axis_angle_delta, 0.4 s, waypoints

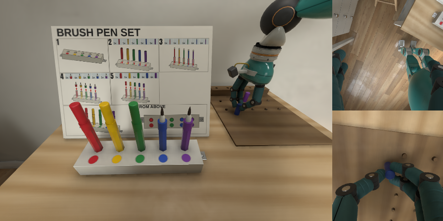R 394 -402 48, 1 0 -100, 97 -23 1, 4, tips 0 -11 145, 12 12 147, -12 9 146. L 313 358 418, 0 -1 -100, 1 -100 1, 126, tips 0 75 145, 12 -74 147, -12 -74 147. Base. Head -24 37. Camera 188 -36 277, 73 -33 -60, -41 -91 0

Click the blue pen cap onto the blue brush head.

right position: -0.3 0.6 5.1; rotation: 0.23 -0.96 0.14 0.6; gripper: 0.0; thumb: 0.0 1.5 -0.7; index: 0.0 -1.3 -0.5; middle: 0.0 -1.1 -0.5
left position: 0.0 0.0 0.0
base: 0.0 0.0 0.0
head: 0.3 -0.1
